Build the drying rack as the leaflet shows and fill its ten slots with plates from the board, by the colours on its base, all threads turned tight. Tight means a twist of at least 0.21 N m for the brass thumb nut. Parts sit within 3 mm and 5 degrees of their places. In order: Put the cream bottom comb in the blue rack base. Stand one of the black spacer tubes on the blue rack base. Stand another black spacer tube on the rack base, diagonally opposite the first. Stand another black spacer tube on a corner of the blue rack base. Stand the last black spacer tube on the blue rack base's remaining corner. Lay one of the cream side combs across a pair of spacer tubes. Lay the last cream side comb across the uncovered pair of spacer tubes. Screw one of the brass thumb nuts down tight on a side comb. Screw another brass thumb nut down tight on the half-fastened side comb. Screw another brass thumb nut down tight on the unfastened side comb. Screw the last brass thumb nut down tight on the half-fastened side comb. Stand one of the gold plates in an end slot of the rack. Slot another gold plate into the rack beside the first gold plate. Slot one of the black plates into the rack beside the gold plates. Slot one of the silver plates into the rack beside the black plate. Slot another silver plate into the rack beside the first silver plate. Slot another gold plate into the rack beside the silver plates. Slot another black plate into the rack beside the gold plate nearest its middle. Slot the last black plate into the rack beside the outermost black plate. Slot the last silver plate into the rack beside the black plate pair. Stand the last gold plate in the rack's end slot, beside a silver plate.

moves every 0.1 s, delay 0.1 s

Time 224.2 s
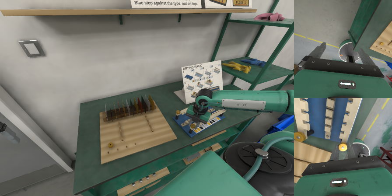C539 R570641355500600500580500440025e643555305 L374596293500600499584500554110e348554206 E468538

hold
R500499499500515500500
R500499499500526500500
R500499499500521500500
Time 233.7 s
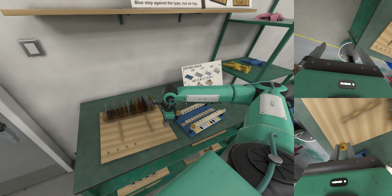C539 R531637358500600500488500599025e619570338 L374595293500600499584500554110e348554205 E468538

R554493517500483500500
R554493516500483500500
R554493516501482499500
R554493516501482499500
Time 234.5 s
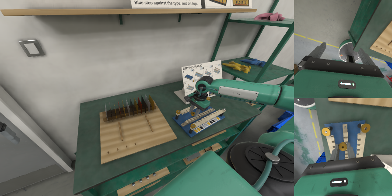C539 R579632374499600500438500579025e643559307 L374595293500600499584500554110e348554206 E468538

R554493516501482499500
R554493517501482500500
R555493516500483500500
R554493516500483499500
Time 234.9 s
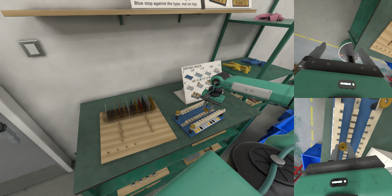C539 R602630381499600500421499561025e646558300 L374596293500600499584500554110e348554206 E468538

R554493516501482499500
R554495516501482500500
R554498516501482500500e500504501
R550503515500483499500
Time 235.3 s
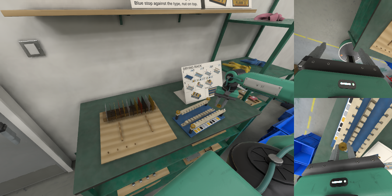C539 R624629388499600500408499539025e646558298 L374596293500600499584500554110e348554206 E468538

R536509511500488499500
R521514506500493499500
R508512502
R502507500
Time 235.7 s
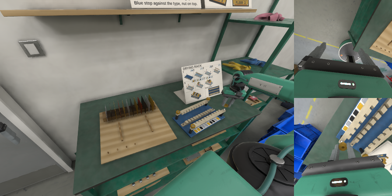C539 R635634392500600499404500527025e645558301 L374596293500600499584500554110e348554205 E468538

R499502499
hold
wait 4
R499498498
hold
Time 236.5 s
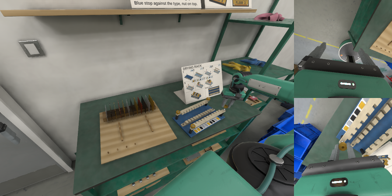C539 R635634392500600500404500527025e645558301 L374596293500600499584500554110e348554206 E468538

hold
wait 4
R499498499501499500500
hold
R500499498500500500500
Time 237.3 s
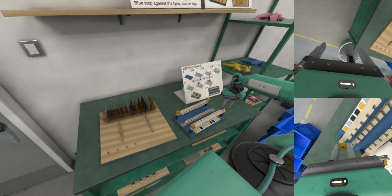C539 R635634392500600500404500526025e645558301 L374596293500600499584500554110e348554206 E468538

R501502498
R502504498
R501503498
R500502498
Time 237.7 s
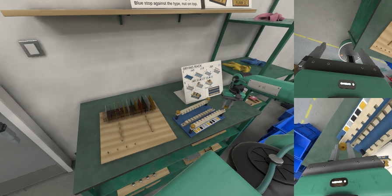C539 R636636391500600500404500527025e645558301 L374596293500600499584500554110e348554206 E468538

R499502498
R500504499
R500506499
R500506499
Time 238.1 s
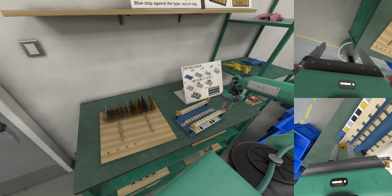C539 R636638391500600500404500527025e645558301 L374596293500600499584500554110e348554206 E468538

R499504499
hold
R499501499
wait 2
R500501499500523500500
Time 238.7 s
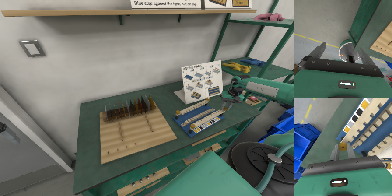C539 R636639391500600500404500527025e645558302 L374596293500600499584500554110e348554206 E468538

R500501499500546500500
R500501499500558500500e500501500
R500501499500558500500
R500501499500558500500
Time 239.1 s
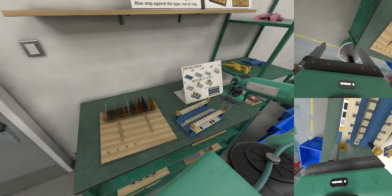C539 R636639391500600500437500578025e645558302 L374596293500600499584500554110e348554206 E468538

R500501498500559500500
R500501498500559501500e500502502
R499501498499559501500
R499501498499559501500
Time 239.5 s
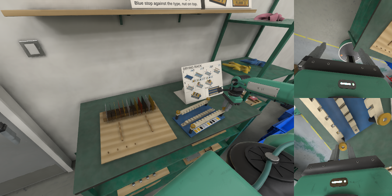C539 R636639391500600500515500599025e645558302 L374596293500600499584500554110e348554206 E468538

R499501498499558500500
R499501498499558500500e500503501
R499501498499559501500
R499501498499559501500
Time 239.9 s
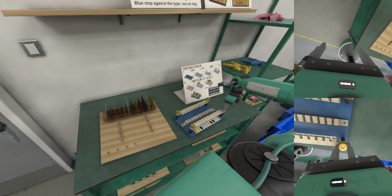C539 R636639391500600500583500555025e645558301 L374596293500600499584500554110e348554206 E468538

R499501498499559501500
R499501498499558500500
R499501499499558501500e499500502
R499501499499559501500
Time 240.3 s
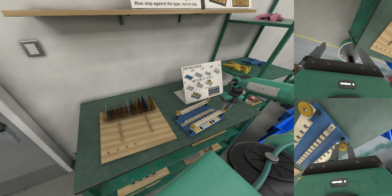C539 R636640391500600500599500486025e645557302 L374596293500600499584500554110e348554206 E468538

R499501499499559501500
R499501499499559501500e499501503
R499501499499559500500
R499501499499558500500
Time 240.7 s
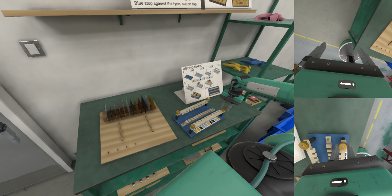C539 R636640391500600500546500411025e645557302 L374596293500600499584500554110e348554206 E468538

R499501499500558500500e500502501
R499501499499558500500
R499501499499558501500
R499501499500559501500
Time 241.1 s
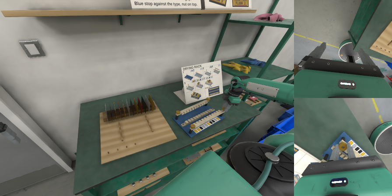C539 R635640391500600500466500406025e645557302 L374596293500600499584500554110e348554206 E468538

R499501499500555501510
R499501499499536501509
hold
R500498499500502500500
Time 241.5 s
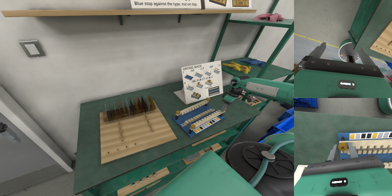C539 R635641391500600500418500442035e645557303 L374596293500600499584500554110e348554206 E468538

R500498498501496500500
R500498498501477500500e500503501
R500498498500456500500
R500498499500444500500
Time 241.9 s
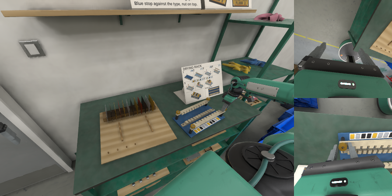C539 R635640391500600500425500434034e645556302 L374596293500600499584500554110e348554206 E468538

R499498499501442500500e500503502
R499499499501442500500
R500499499501442500500
R500499499501442500500
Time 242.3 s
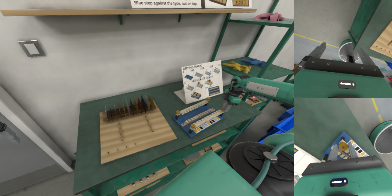C539 R635640391500600500507500400034e645557302 L374596293500600499584500554110e348554206 E468538

R500498499501442500500e500503501
R500498499501442500500
R500498499501442500500
R500499498501442499500
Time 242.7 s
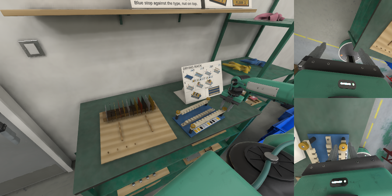C539 R635640391499600500578500438034e645557302 L374596293500600499584500554110e348554206 E468538

R499499499501442500500
R499498499501442500500e500502501
R500498499501442500500
R500499498501443500500
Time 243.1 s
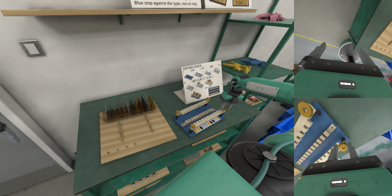C539 R635640391500600500599500516034e645557302 L374596293500600499584500554110e348554206 E468538

R500499498500442500500e500503500
R499498499501442500500
R500498499501442500500
R500499498501442500500
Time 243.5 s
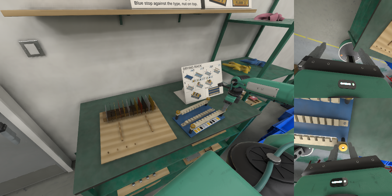C539 R635640391500600500554500584034e645558302 L374596293500600499584500554110e348554206 E468538

R500499499500443500500e500504500
R500498499500442500500
R499498499501442500500
R500499498501442500500
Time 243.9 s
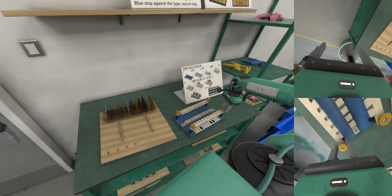C539 R635640391499600500475500597034e645559301 L374596293500600499584500554110e348554206 E468538

R500499498501442499500
R500498499501442499500
R499498499500446500500e500504500
R500498499500465500500
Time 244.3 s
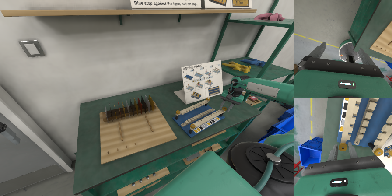C539 R635640391500600500412500547034e645558301 L374596293500600499584500554110e348554206 E468538

R500499499500486500500
hold
R499499499500500500481
hold
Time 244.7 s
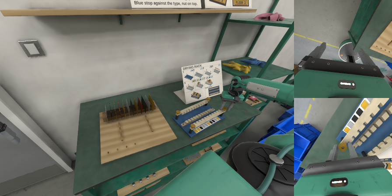C539 R635640391500600500404500527031e645559301 L374596293500600499584500554110e348554206 E468538

hold
hold
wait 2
R499498499500523500500
R499498499500547500500
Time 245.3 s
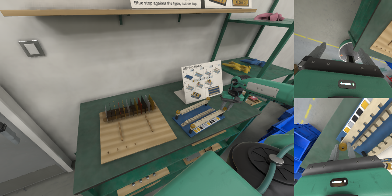C539 R635640391500600500407500538027e645559302 L374596293500600499584500554110e347554206 E468538

R499499499500557500500
R499499499500558500500
R499498499499558500500e500503500
R499498499499558501500
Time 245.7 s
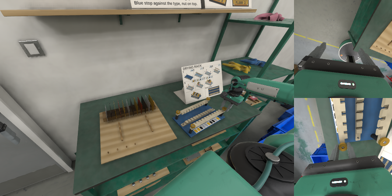C539 R635640391500600500465500594027e645558302 L374596293500600499584500554110e348554206 E468538

R499498499500558501500
R499498499500558500500
R499498499499558500500
R499498499499558500500
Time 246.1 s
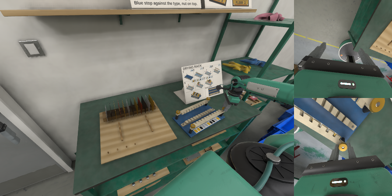C539 R635640391500600500546500589027e645558302 L374596293500600499584500554110e347554206 E468538

R499499499500558500500e500503501
R499499499500558501500
R499499499500557501500
R499499499500558500500
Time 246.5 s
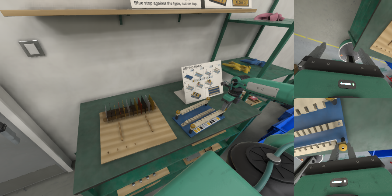C539 R635640391500600500597500526027e645558302 L374596293500600499584500554110e347554206 E468538

R499499499499558500500
R499499499499558501500e500502500
R499498499500558501500
R499498499500558500500
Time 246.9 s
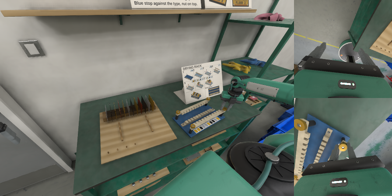C539 R635640391500600500584500446027e645558302 L374596293500600499584500554110e348554206 E468538

R499498499500559500500
R499498499500559500500
R499498499500558501500e500503501
R499498499500558501500
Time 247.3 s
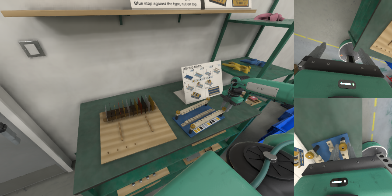C539 R635640391500600500517500401027e645557302 L374596293500600499584500554110e348554206 E468538

R499498499499558500500
R499498499499558500500
R499498499499558501500
R499498499500554501510
